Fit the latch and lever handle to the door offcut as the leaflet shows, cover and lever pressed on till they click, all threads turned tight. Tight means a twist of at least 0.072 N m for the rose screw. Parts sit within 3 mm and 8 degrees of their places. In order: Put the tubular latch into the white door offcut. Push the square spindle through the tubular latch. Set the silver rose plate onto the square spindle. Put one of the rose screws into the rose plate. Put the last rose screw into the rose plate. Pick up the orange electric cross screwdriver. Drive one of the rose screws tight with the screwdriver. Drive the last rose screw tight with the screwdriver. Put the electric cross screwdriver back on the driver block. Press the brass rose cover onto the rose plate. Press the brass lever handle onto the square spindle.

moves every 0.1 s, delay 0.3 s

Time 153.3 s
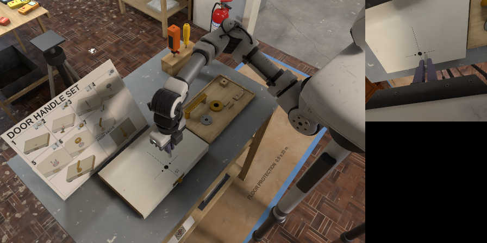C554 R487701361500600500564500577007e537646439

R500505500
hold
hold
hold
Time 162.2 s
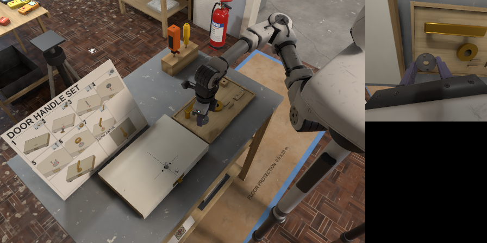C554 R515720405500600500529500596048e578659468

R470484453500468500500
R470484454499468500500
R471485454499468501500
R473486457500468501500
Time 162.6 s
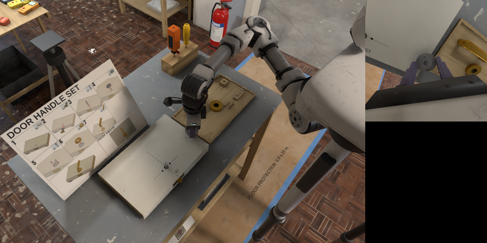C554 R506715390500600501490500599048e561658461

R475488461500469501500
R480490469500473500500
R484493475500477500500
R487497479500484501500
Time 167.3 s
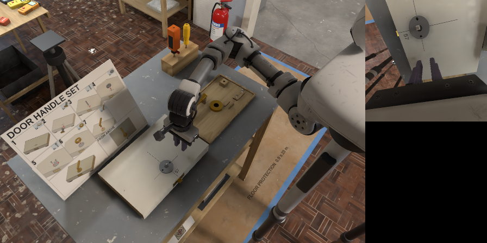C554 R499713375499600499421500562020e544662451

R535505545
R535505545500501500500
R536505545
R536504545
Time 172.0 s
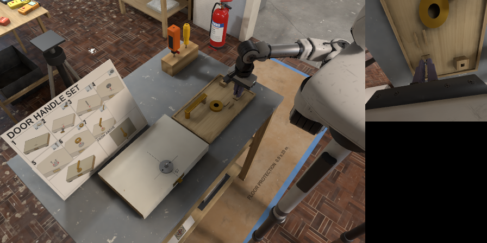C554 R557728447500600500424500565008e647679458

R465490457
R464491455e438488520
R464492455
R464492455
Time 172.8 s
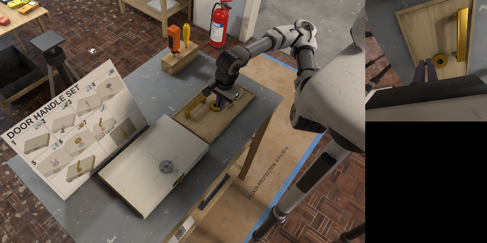C554 R532716417500600501424500565008e604666471

R464492455
R464492455
R464492456e440493476
R465491456e444495473
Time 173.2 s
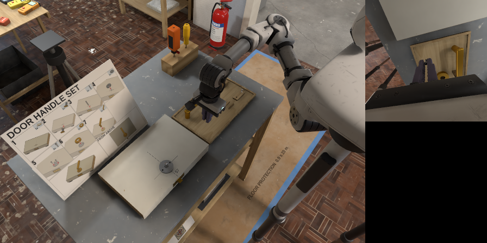C554 R520713401500600501424500565008e583660469

R465491456499499501500e449493470
R464491455
R464492455
R465493456
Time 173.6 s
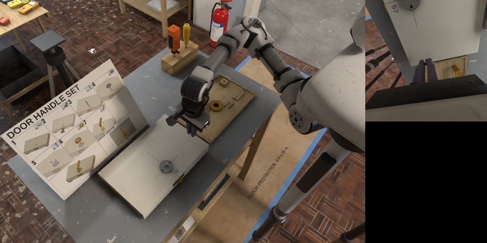C554 R505710383500600501424500565008e558657460

R466495458
R469499462
R477507471
R485514482
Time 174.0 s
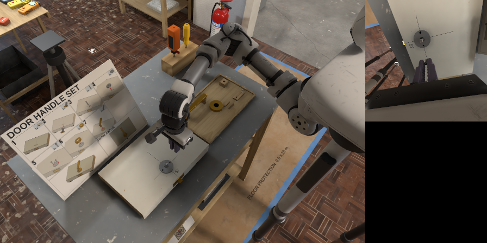C554 R489707363500600500423500564008e535652441

R492518492
R497518497
R500514500
R500510501
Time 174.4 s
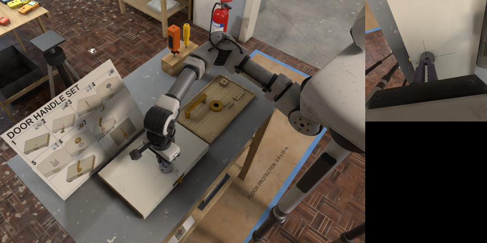C554 R482711354500600501423500564008e528654433

hold
R500502500
hold
hold
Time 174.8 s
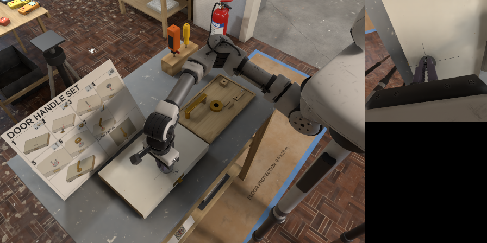C554 R482716354500600500423499564008e528656433

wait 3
R500502500
R500503499
R500504499
R500504500
R500504500
R500504500
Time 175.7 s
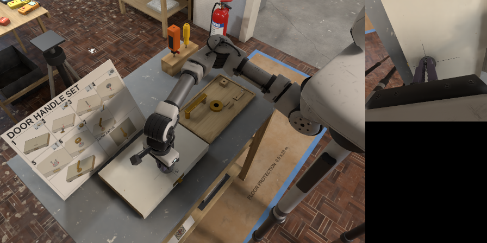C554 R482717354500600500423500564008e527657433

hold
hold
hold
R500503501
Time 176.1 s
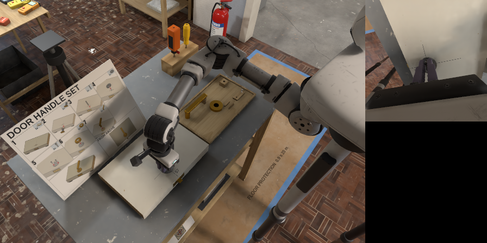C554 R482718354500600500423500564008e527658433

R500506501
R500507500
R500506500
R500504500
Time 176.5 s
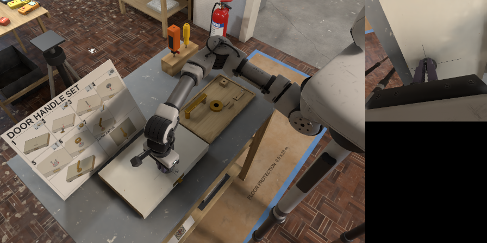C554 R482719354500600500423499564008e527658433

hold
hold
R501502500500500499510
R501502500500500499509
hold
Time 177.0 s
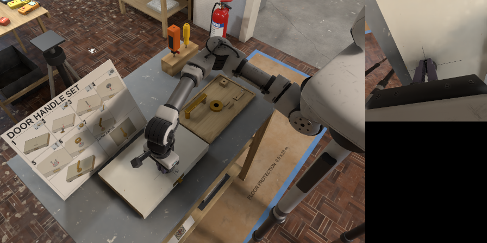C554 R482721354500600500423500564008e527659433

hold
hold
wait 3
R500496499
R500490500500500500503
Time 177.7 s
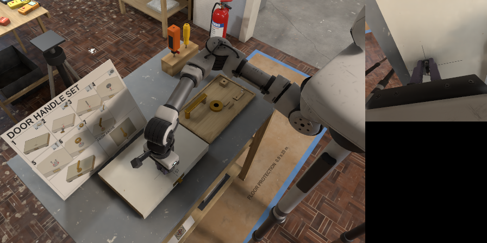C554 R482721354500600500423500564017e527659433

R501479502
R505473507
R516478521
R528489535e529497534
R535498544
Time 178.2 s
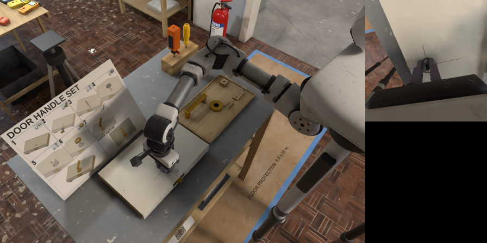C554 R482716355500600500423500564020e529655434

R537502545
R536505545
R536505545
R536506546
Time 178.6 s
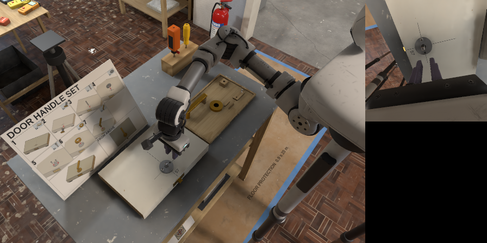C554 R492711366500600500423500564020e538655444

R537505546
R537505545
R536505545e561513524
R536506545
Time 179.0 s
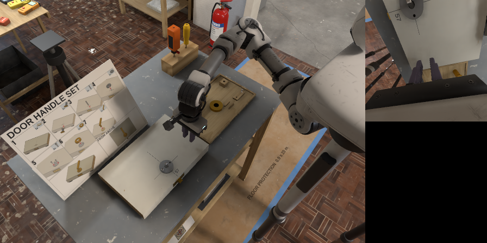C554 R506713384500600500423500564020e558656459

R536505546
R537505546
R536505545
R536505545
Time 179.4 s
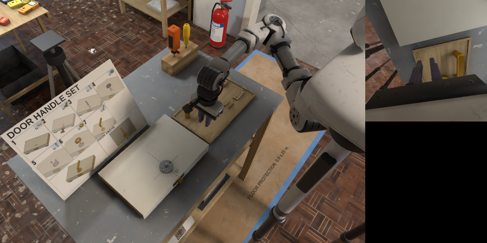C554 R521715402500600500423500564020e583661469

R536505545501501500500
R536505545
R536505545
R536505545
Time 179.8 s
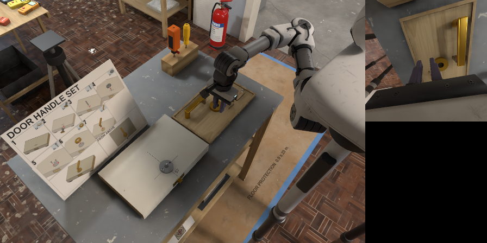C554 R535717421500600499423500564020e611667471

R536505544
R533505540500500499500e545498476
R528505536e536490478
R521507527
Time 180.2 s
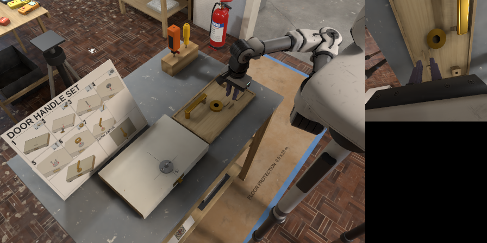C554 R550719439499600500424499565020e637672464

R515509519
R508510510
R503509504
hold
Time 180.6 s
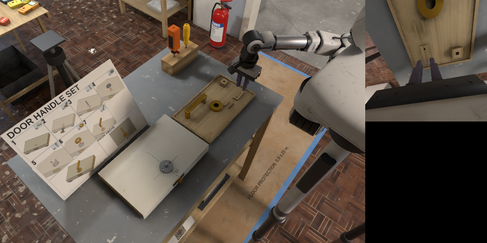C554 R561721453500600499424500565020e652672455

hold
R500500500
hold
hold
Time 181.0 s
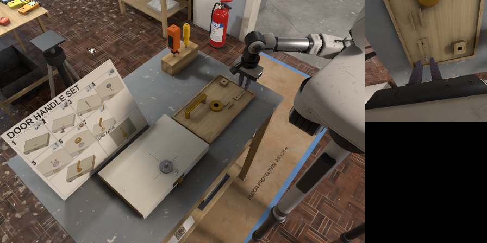C554 R564725455500600500424500565020e654673453

R499504500
R499508500
R500511500
R500510500
R500509499
R500507500
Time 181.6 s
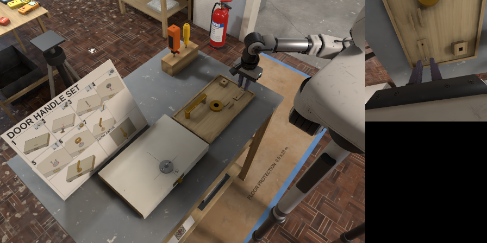C554 R563726456500600500424500565020e654674453

hold
R500501500
hold
hold
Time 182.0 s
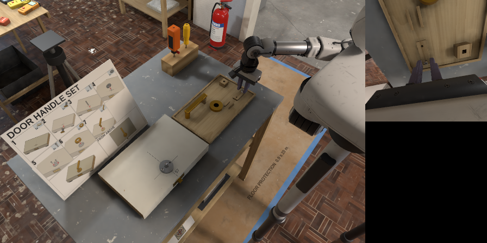C554 R564730455500600500424500565020e654676453

hold
R500500500500500500480
hold
hold
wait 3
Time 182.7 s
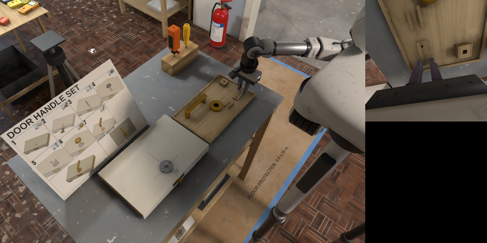C554 R563730455500600500424500565008e654676453

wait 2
R500495500
R499489499
R495482493
R489479486
R478481472
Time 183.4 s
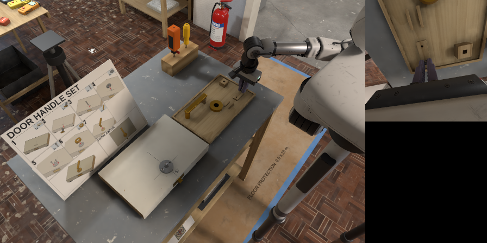C554 R563730455500600500424500565008e654676453

R468487461
R463492454
R462494453
R462494452e439490523
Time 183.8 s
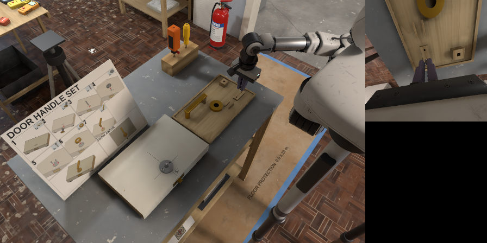C554 R557721448500600500424500565008e645669459

R462494452
R462494453
R462494453
R462494453
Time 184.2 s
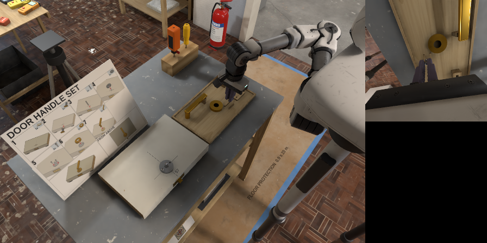C554 R542719429500600500424500565008e620664469

R462494452
R462493453
R462493453
R462494453
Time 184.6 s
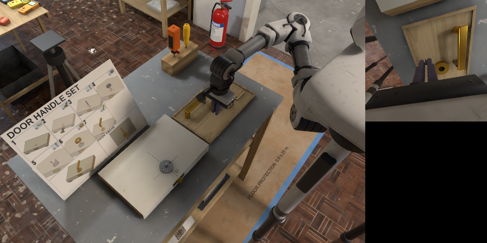C554 R527716410501600500424500565008e591657469

R463494453
R463493453
R463493453499499501500e445497467
R463494454
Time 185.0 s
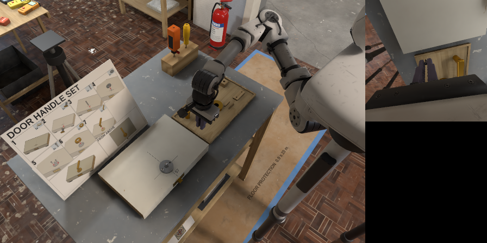C554 R512714391501600500424500565008e564652461

R465495457
R470497463
R476499470
R485506482
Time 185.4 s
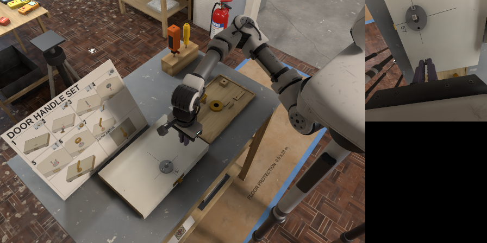C554 R497711372501600500423501564008e543651447

R493512492
R498513498
R500510500
R500506500
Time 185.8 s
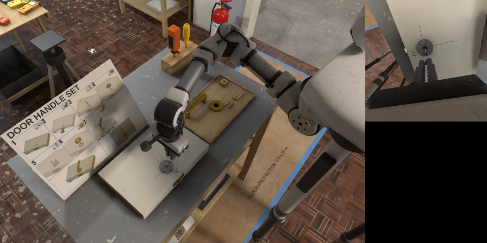C554 R488712362500600500423500564008e535652440

hold
hold
hold
hold
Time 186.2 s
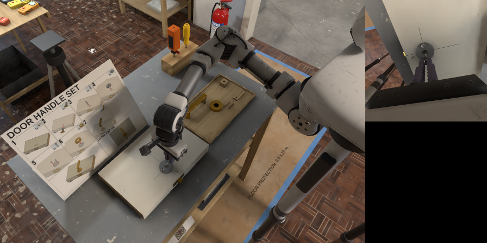C554 R488716361500600500423500564008e534653440

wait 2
R499501501
R499502501
R499504500
R500504500
R500504500
R500503500
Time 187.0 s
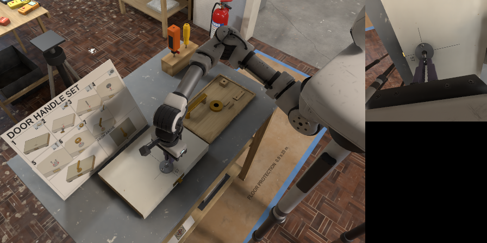C554 R488717362500600500423500564008e534653440

R500502500
hold
hold
R500503500
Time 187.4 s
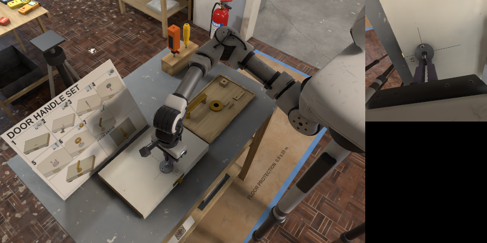C554 R488718361500600500423500564008e534654440

R500506500
R500508500
R500507500
hold
hold
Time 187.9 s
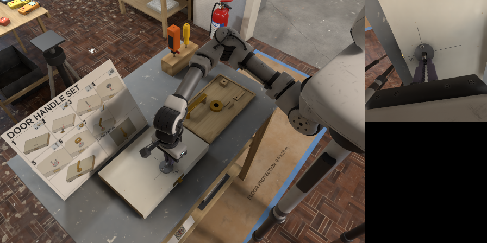C554 R488719362500600500423500564008e534654440

hold
R500501500500500500510
R500501500500500500509
hold
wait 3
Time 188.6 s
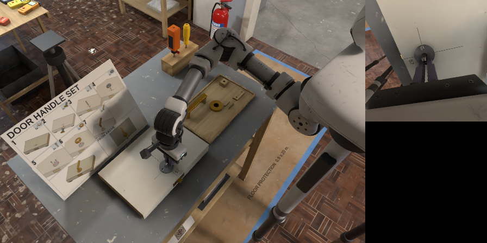C554 R488721361500600500423500564008e534655440

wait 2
R500495500
R500490502500500500540
R500483510500500500540
R501480521500501500540
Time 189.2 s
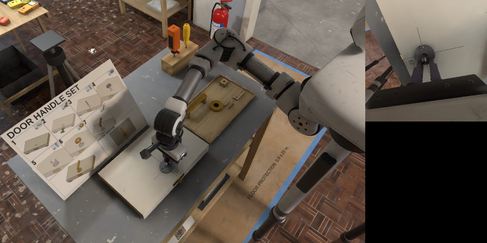C554 R488721361500600500423500564017e534655440

R501479536500501500540
R501480548500501500529
R500482555
R501483556
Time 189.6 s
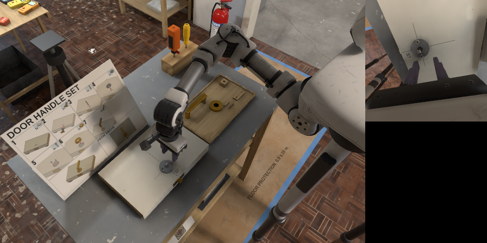C554 R488713369500600500424500565051e540652445

R501483556
R501483556
R501482556501501500500
R501483556
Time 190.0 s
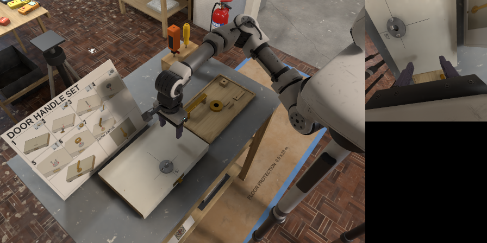C554 R488706391500600499424500565066e554650455

R501483556
R501483556
R501483556
R501482556501501499500
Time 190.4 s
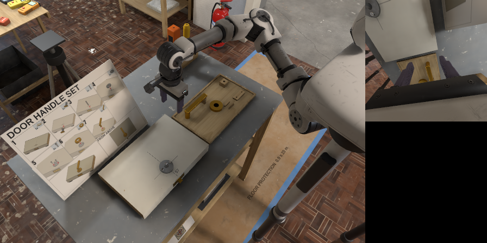C554 R489699411499600500425500566066e564650460

R501483556
R500483555500501500500
R501483556
R501482556
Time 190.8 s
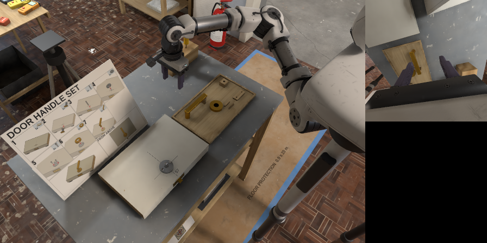C554 R489692434500600500425500566066e573649464

R501482556501501500500
R500483555
R501483556
R501483556
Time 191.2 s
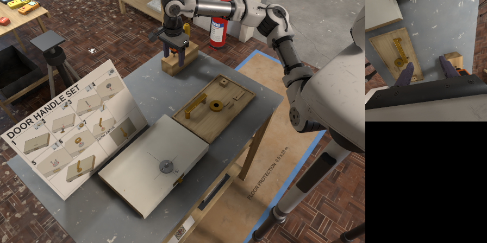C554 R490685456500600499426501567066e577648465

R501483556501501500500
R500484555
R500485550
R500488545
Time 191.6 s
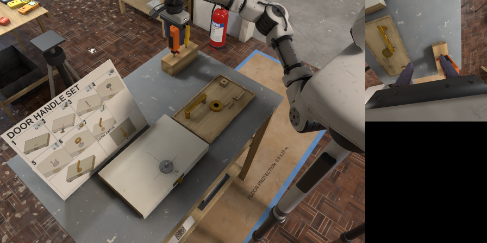C554 R490678482500600499426501568066e575646463

R500493535
R499500525
R499505513
R499507505
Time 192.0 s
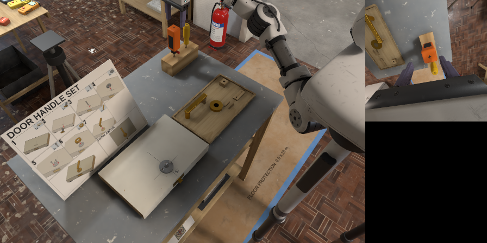C554 R491673498500600499427501568066e568644460

R500505501
hold
R499501500
hold
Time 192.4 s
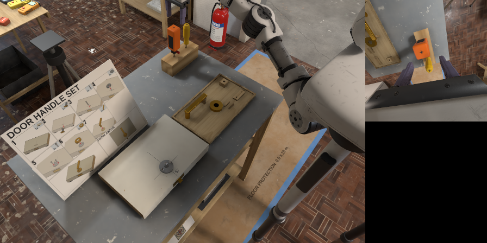C554 R491675503500600500427500568066e564645459

hold
hold
R500500499500504500492
R500500499500509500500
R499501498500517500500
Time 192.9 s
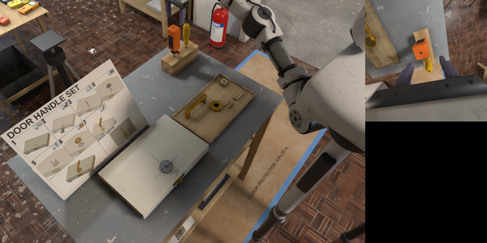C554 R490675503500600500427500568066e564645459

R499501497500524500500
R498502496499532500500
R498502495499538500500
R498502495500541500500
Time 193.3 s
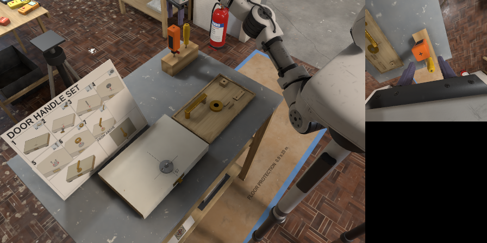C554 R490675503500600500443500582058e564645459

R498501495500542500500
R499501496500542500500
R498502496500541500500
R498503495500539500500
